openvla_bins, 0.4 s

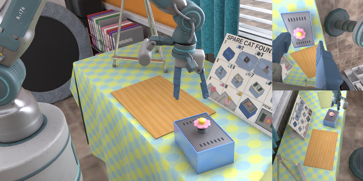R 135 12 917, -2 87 50, -99 -7 8, 72. Camera 726, -13 -86 -49

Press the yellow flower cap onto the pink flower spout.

done
